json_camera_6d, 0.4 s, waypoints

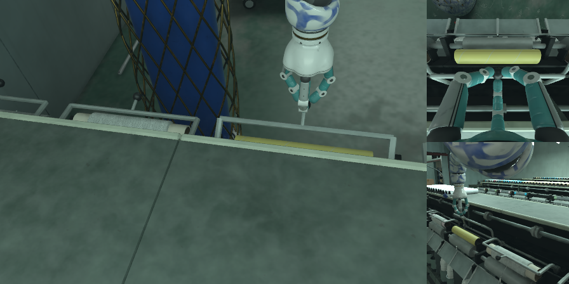R 182 -85 798, 12 64 76, 71 48 -52, 17, tips 0 -16 147, 14 8 147, -15 8 147. Camera 1767, -12 -63 -77
{"arm": {"position": [0.182, -0.085, 0.798], "rotation": [0.697, -0.602, 0.391, 0.707, 0.483, -0.516], "gripper": 0.017, "thumb": [0.000, -0.016, 0.147], "index": [0.014, 0.008, 0.147], "middle": [-0.015, 0.008, 0.147]}}

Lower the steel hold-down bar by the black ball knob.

{"arm": {"position": [0.202, -0.083, 0.878], "rotation": [0.699, -0.596, 0.394, 0.705, 0.484, -0.518], "gripper": 0.015, "thumb": [0.000, -0.016, 0.147], "index": [0.014, 0.007, 0.146], "middle": [-0.012, 0.007, 0.146]}}
